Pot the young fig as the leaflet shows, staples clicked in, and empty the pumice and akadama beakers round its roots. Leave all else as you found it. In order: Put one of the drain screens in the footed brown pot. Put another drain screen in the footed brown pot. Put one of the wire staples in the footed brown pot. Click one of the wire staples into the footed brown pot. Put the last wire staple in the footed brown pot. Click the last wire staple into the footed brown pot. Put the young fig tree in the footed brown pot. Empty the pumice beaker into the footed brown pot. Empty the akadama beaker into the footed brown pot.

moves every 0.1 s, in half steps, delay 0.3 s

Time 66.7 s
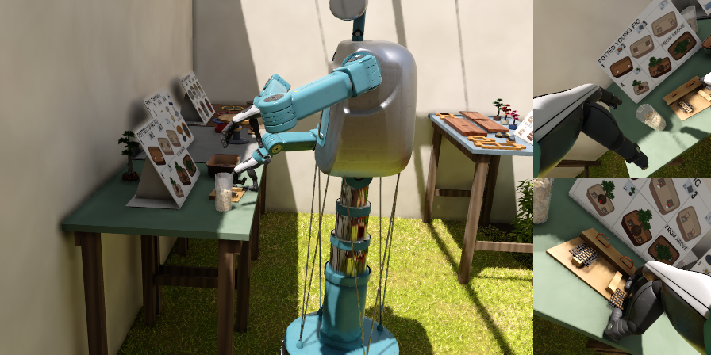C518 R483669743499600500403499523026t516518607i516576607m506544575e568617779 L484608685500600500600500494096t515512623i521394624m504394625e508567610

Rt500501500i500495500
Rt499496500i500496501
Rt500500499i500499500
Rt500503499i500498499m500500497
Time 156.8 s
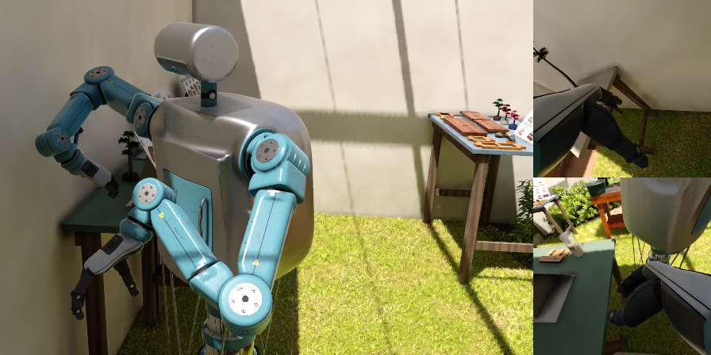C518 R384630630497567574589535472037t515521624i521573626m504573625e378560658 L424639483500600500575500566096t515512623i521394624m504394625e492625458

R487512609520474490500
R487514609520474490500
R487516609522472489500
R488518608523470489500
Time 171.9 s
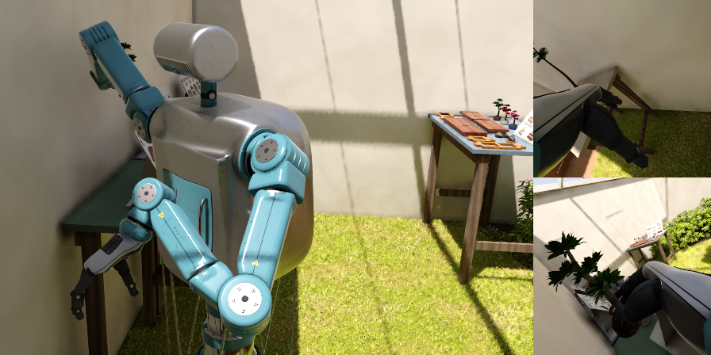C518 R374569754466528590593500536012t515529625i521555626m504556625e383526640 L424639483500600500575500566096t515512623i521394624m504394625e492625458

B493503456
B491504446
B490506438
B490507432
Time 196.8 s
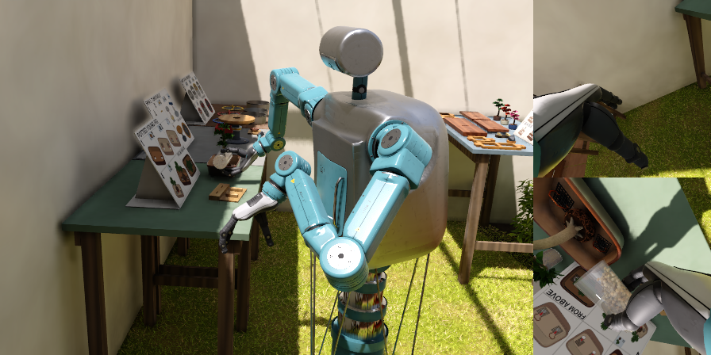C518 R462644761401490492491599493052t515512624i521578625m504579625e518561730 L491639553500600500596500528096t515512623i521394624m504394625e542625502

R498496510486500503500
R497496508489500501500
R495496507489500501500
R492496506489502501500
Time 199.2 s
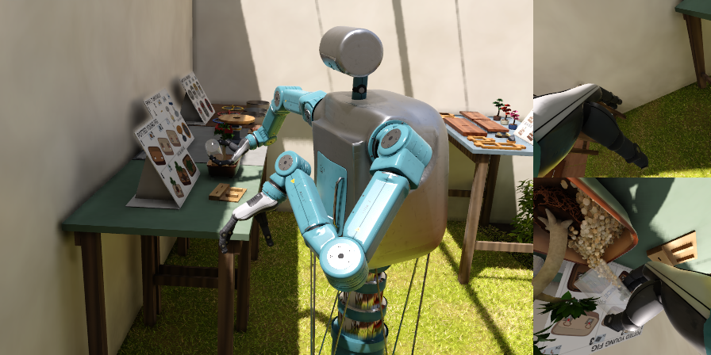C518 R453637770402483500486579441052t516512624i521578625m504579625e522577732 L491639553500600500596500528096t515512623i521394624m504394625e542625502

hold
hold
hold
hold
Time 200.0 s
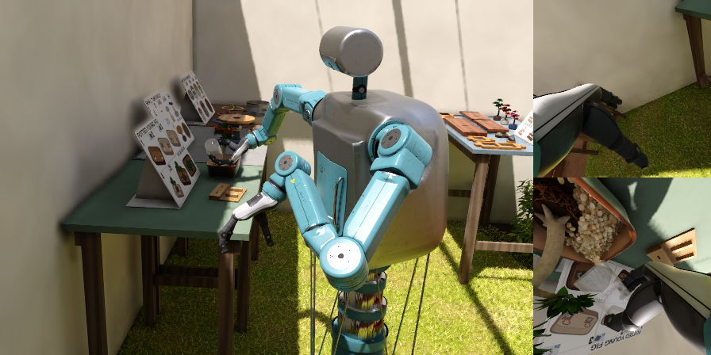C518 R453636769401483500486580441052t516512624i521578625m504579625e521575732 L491639553500600500596500528096t515512623i521394624m504394625e542625502

hold
R500498500
hold
hold
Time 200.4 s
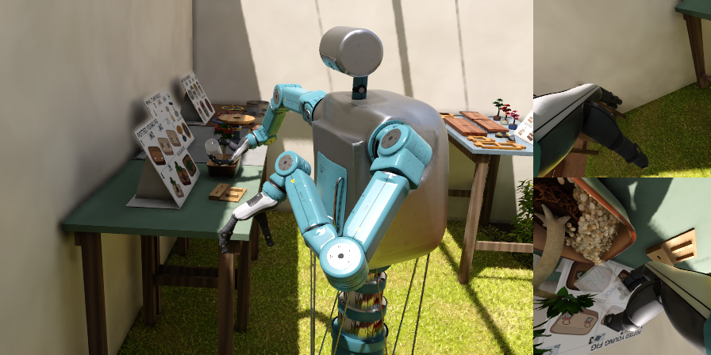C518 R453636769401483500486580441052t516512624i521578625m504579625e521575732 L491639553500600500596500528096t515512623i521394624m504394625e542625502

hold
hold
hold
hold
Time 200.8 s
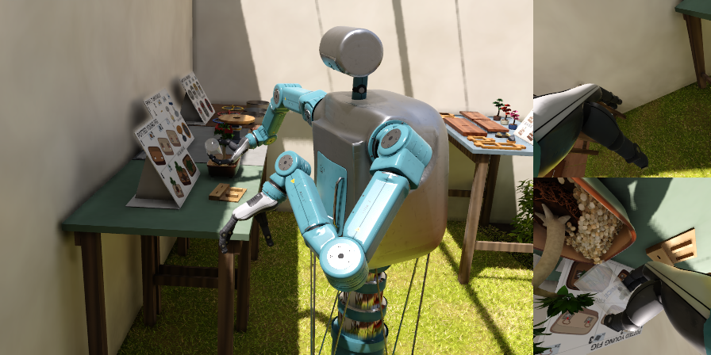C518 R453636769401483500486580441052t516512624i521578625m504579625e521575732 L491639553500600500596500528096t515512623i521394624m504394625e542625502

hold
hold
hold
hold
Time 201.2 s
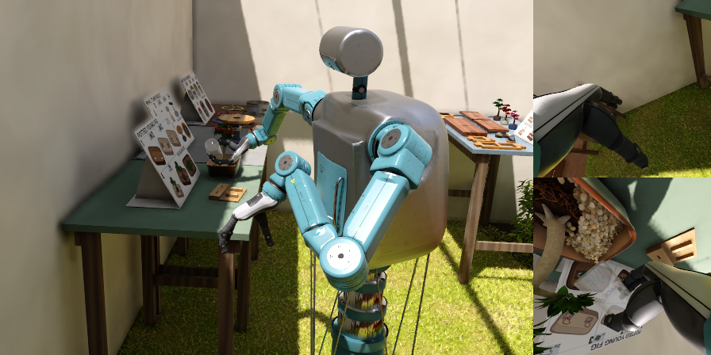C518 R453636769401483500486580441052t516512624i521578625m504579625e521575732 L491639553500600500596500528096t515512623i521394624m504394625e542625502

hold
hold
R503508488521500498500
R504516476545500496500
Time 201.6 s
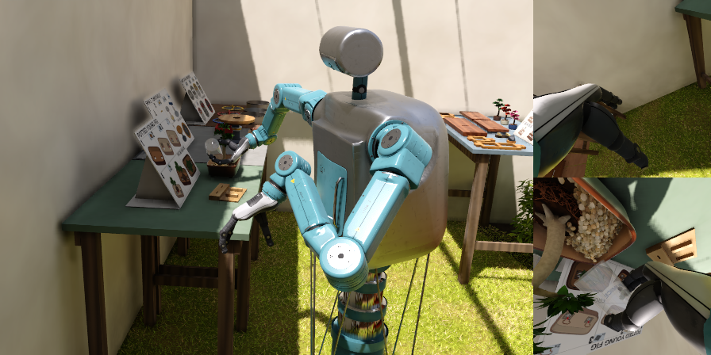C518 R453636769401483500486580441052t516512624i521578625m504579625e521575732 L491639553500600500596500528096t515512623i521394624m504394625e542625502

R506516471555500495500
R506516471557500494500
R506516472557500494500
R506514475558498496500
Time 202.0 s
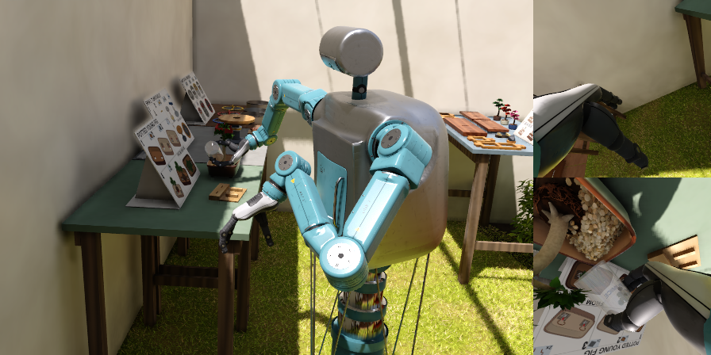C518 R453638766401484497487588455052t516512624i521578625m504579625e520569731 L491639553500600500596500528096t515512623i521394624m504394625e542625502

R506514475563498496500
R506514475564500495500
R506516472565500492500
R507514474565498492500
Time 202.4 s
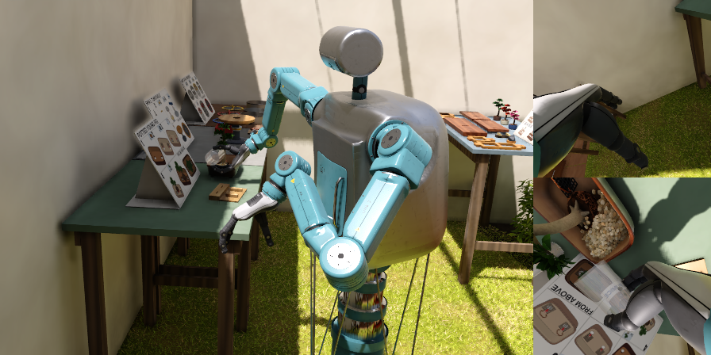C518 R454642760401490492491599496052t516512624i521578625m504579625e518559729 L491639553500600500596500528096t515512623i521394624m504394625e542625502

R507510474566496494500
R507502474565494497500e488510497
R509478469562488503500
R510454457555478507500
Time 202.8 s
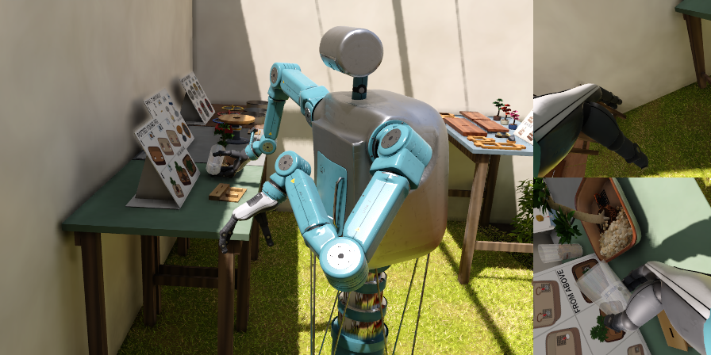C518 R456645754401500489495590543052t516512624i521578625m504579625e518556728 L491639553500600500596500528096t515512623i521394624m504394625e542625502

R512452434547472510500
R515466412541470511500
R516486401537470511500
R518502395534472510500
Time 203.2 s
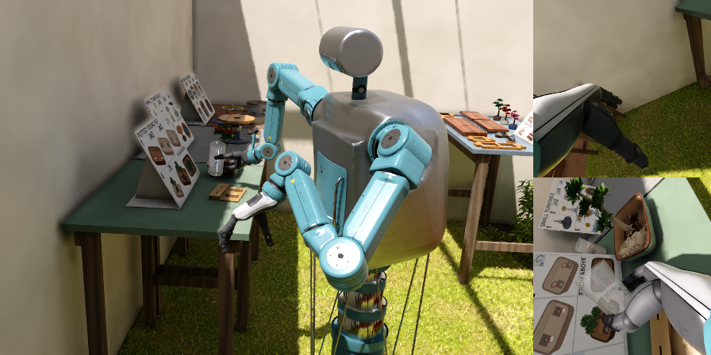C518 R458641747402506481489563577052t516512624i521578625m504579625e515555727 L491639553500600500596500528096t515512623i521394624m504394625e542626502

R520514395531474509500
R519522397529476508500
R518528400530476507500
R517532403531474509500
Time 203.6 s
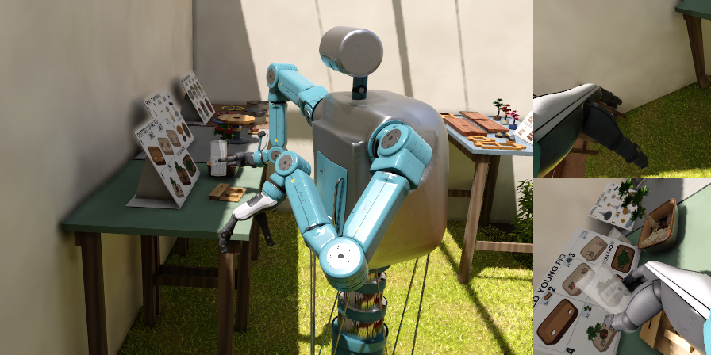C518 R461637725407507463468537587052t516512624i521578625m504579625e515558728 L491639553500600500596500528096t515512623i521394624m504394625e542626502

R515534412529474508500
R513538427528478506500
R509546451520484504500
R504550476510490502500
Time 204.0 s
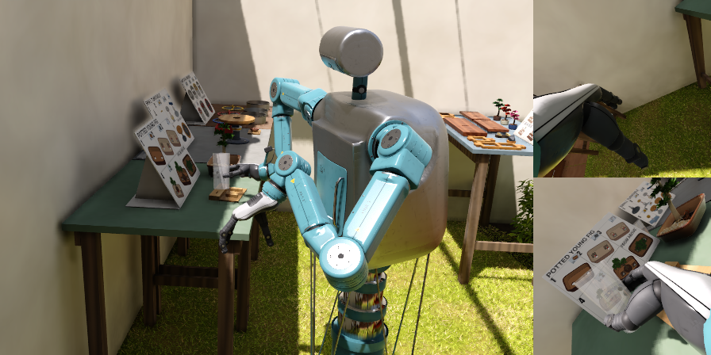C518 R465643703415512450451515586052t516512624i521578625m504579625e519572731 L491639553500600500596500528096t515512623i521394624m504394625e542626502

R501542493
R500530500
R500516500
R500506500
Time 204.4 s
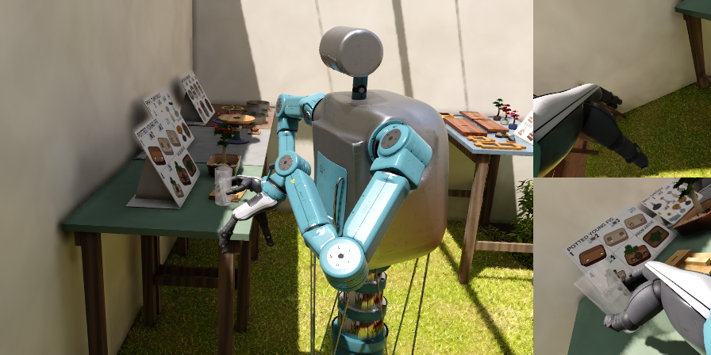C518 R467653691420517442441501581052t516512624i521578625m504579625e524586732 L491639553500600500596500528096t515512623i521394624m504394625e542626502

hold
hold
Rt500506500i500496500m500498500
Rt499500500i499500500m500499500
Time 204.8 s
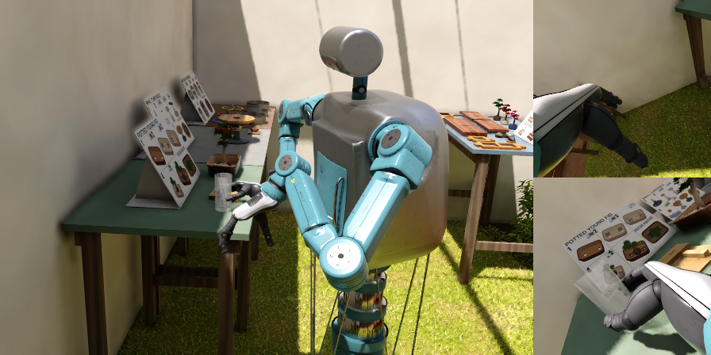C518 R467657691421517441441500580052t516512624i521578625m504579625e526590732 L491639553500600500596500528096t515512623i521394624m504394625e542626502

Rt500499500i500501500m500501500
Rt500499500i500502500m500502500
Rt500498500i500502500m500503500
Rt500497500i500503500m500503500
Rt500492500i500509500m500509500
Rt500491500i500512500m500511500
Rt500494500i500509500
hold
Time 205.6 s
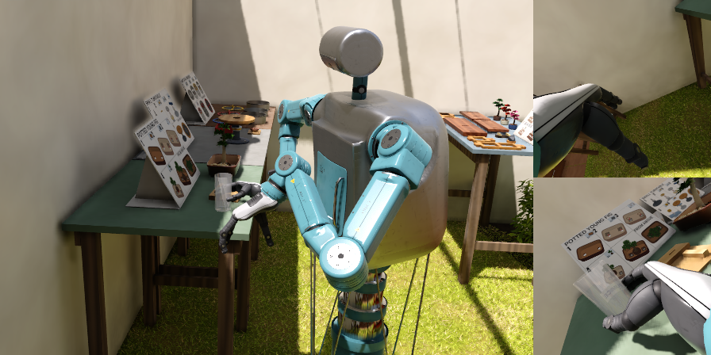C518 R467657691421518441441501580059t515508624i521582625m504582625e526590732 L491639553500600500596500528096t515512623i521394624m504394625e542626502

hold
hold
R514494511
R542486531
R560478544
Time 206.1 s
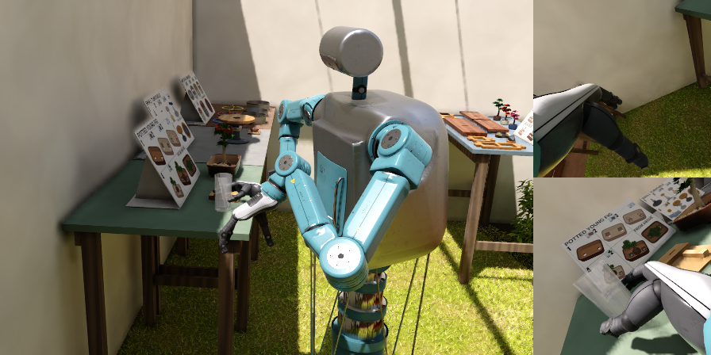C518 R467657691421518441441501580076t515501624i521592626m504593625e526590732 L491639553500600500596500528096t515512623i521394624m504394625e542626502

R566476548
R550482538
R524492517
hold
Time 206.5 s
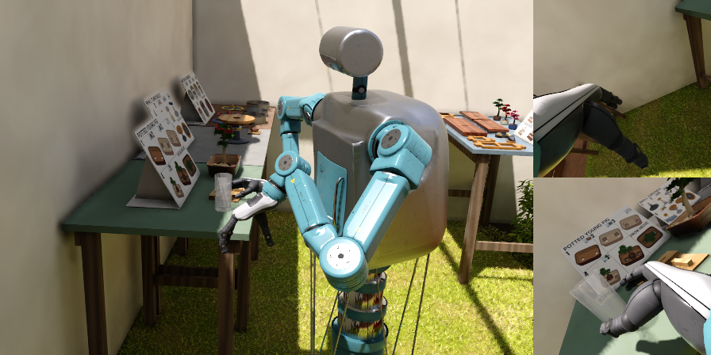C518 R475654697421518442441501581077t515501624i521592626m504593625e525585732 L491639553500600500596500528096t515512623i521394624m504394625e542626502

hold
hold
R525470519
R550436538
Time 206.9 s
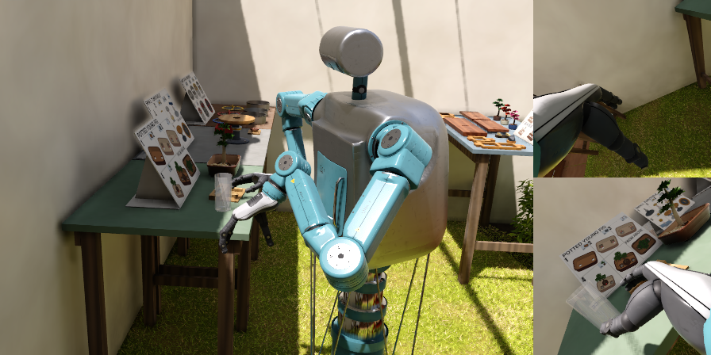C518 R482652702421518441441501580077t515501624i521592626m504593625e524582733 L491639553500600500596500528096t515512623i521394624m504394625e542626502

R547414537
R532404524
R518398514
R507396505e470410470
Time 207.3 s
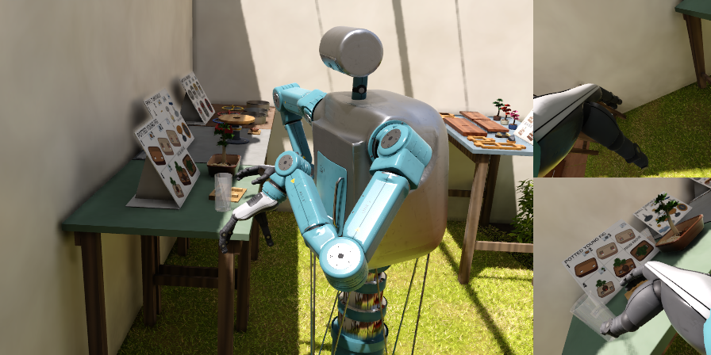C518 R489643707421518442441501581077t515501624i521592626m504593625e521576732 L491639553500600500596500528096t515512623i521394624m504394625e542626502

R501394502e489396468
R500398500e505398464
R500436500e506436475
Re505478493
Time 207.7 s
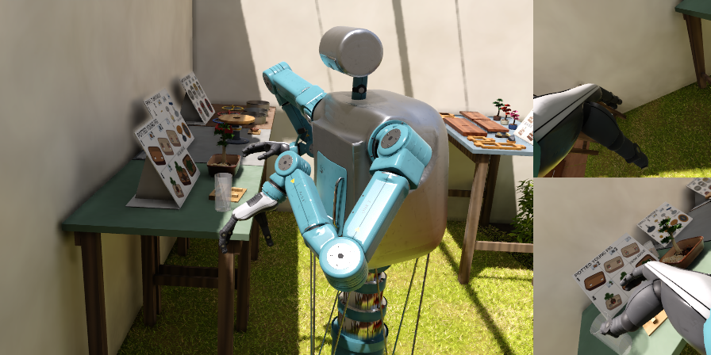C518 R492621709421518442441501581077t515501624i521592626m504593625e512558726 L491639553500600500596500528096t515512623i521394624m504394625e542625502

R499498503
hold
hold
B499498501
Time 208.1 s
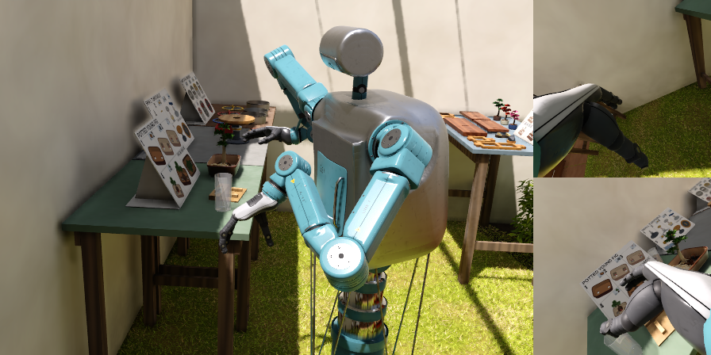C518 R492610709421518442441501581077t515501624i521592626m504593625e513543721 L491639553500600500596500528096t515512623i521394624m504394625e542625502

B496495503
B491491506
B488486508
B485482510
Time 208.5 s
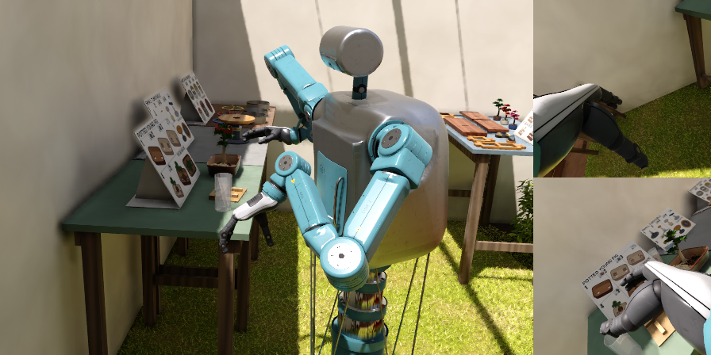C518 R492610710421518441440501580077t515501624i521592626m504593625e513543722 L491639554500600500596500528096t515512623i521394624m504394625e543625502

B481479513
B478476515
B476472517
B473469519
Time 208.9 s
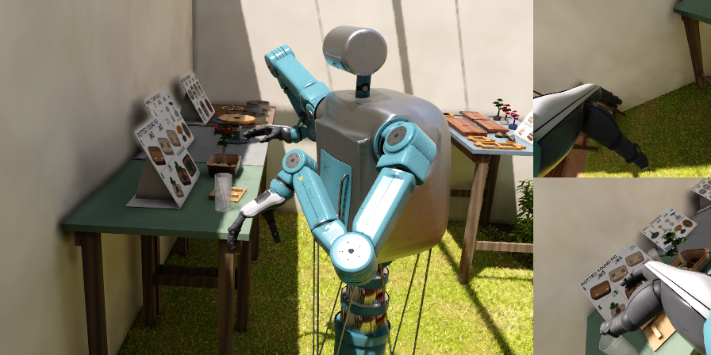C518 R493610716423518439438501579077t515501624i521592626m504593625e513543727 L496639559500600500595500531096t515512623i521394624m504394625e548625509

B470466521
B468462522
B465459524
B463457526
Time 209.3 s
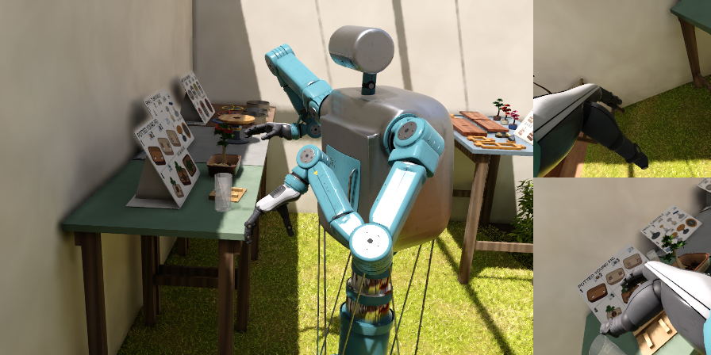C518 R494610726426518435434501575077t515501624i521592626m504593625e514543738 L506639571500600500593500536096t515512623i521394624m504394625e561625522

B461455527
B460453528
B458451530
B457449531
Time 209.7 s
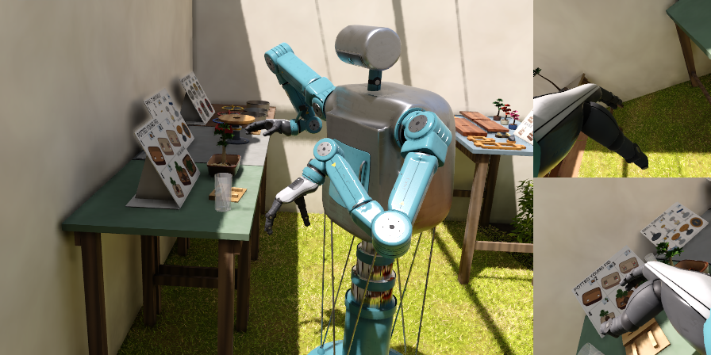C518 R495610742431518429428501570077t515501624i521592626m504593625e514543755 L519639588500600500590500544096t515512623i521394624m504394625e576625543

B456448531
B455447531
B454446532
B454446533
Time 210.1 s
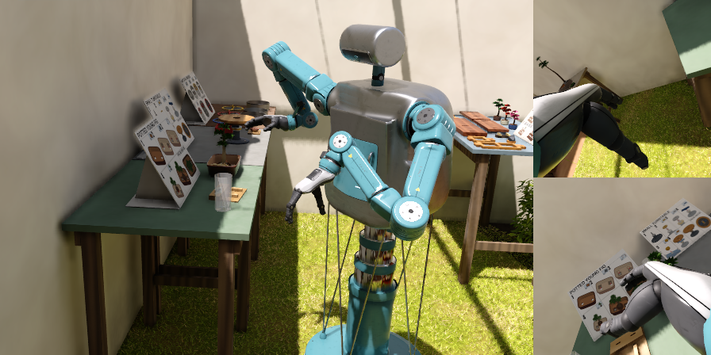C518 R494610761438518423422501563077t515501624i521592626m504593625e512543775 L533639610500600500586500552096t515512623i521394624m504394625e594625570

B454445533
B454445533
B454446532
B454447532
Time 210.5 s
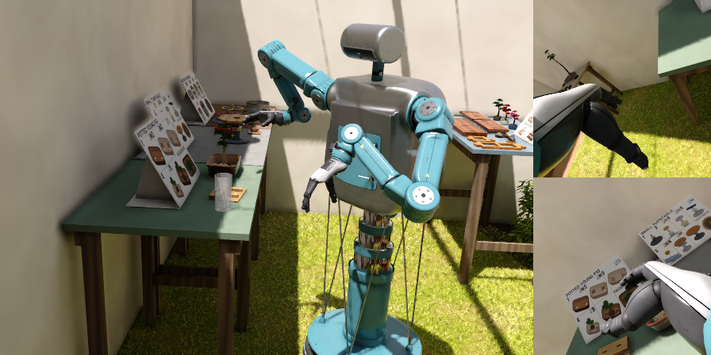C518 R491610781447518417416501554077t515501624i521592626m504593625e507543797 L545639635500600500580500560096t515512623i521394624m504394625e610625601

B455448531
B456449531
B458450530
B459452529
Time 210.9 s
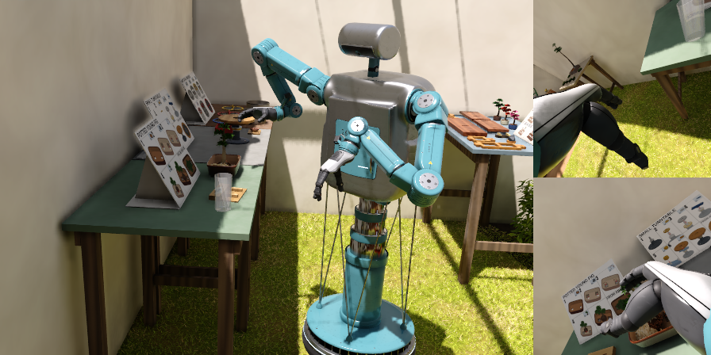C518 R486610801455518412411501546077t515501624i521592626m504593625e501543819 L555639661500600500573500568096t515512623i521394624m504394625e623625634

B461454527
B463456526
B465459525
B467462523
